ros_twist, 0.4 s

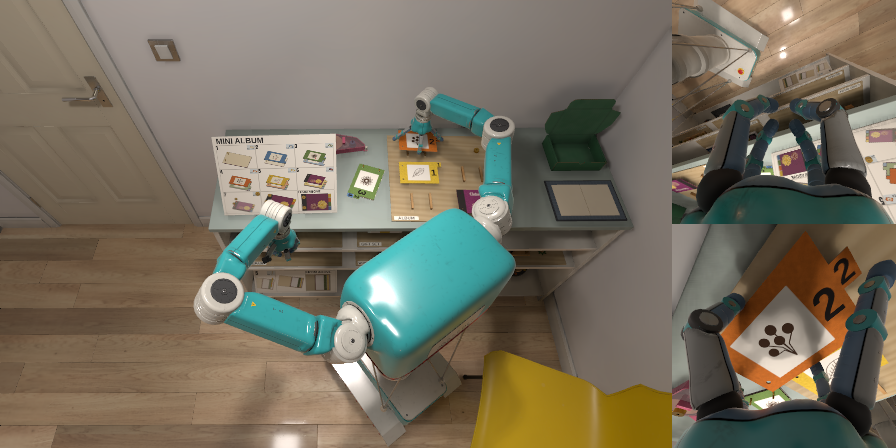R 536 -481 57, -1 -1 -100, -79 61 0, 102, tips 0 -59 123, 93 0 112, 0 57 123, -94 0 110. L 376 233 162, -1 0 -100, 25 97 0, 22, tips 0 18 123, 18 0 123, 0 -18 123, -18 0 123. Base. Camera -200 444 1327, 42 -29 -86, -59 -81 -1

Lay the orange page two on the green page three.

right_twist: {linear: {x: -0.004, y: 0.094, z: 0.004}, angular: {x: -0.01, y: -0.01, z: -0.65}}
right_gripper: {position: 0.100}
right_thumb: {thumb_x: 0.000, thumb_y: 0.000, thumb_z: 0.000}
right_index: {index_x: 0.000, index_y: 0.000, index_z: 0.000}
right_middle: {middle_x: 0.000, middle_y: 0.000, middle_z: 0.000}
right_ring: {ring_x: -0.003, ring_y: 0.000, ring_z: -0.003}
left_twist: {linear: {x: 0.000, y: 0.000, z: 0.000}, angular: {x: 0.00, y: 0.00, z: 0.00}}
left_gripper: {position: 0.022}
left_thumb: {thumb_x: 0.000, thumb_y: 0.000, thumb_z: 0.000}
left_index: {index_x: 0.000, index_y: 0.000, index_z: 0.000}
left_middle: {middle_x: 0.000, middle_y: 0.000, middle_z: 0.000}
left_ring: {ring_x: 0.000, ring_y: 0.000, ring_z: 0.000}
cmd_vel: {linear: {x: 0.000, y: 0.000}, angular: {z: 0.000}}
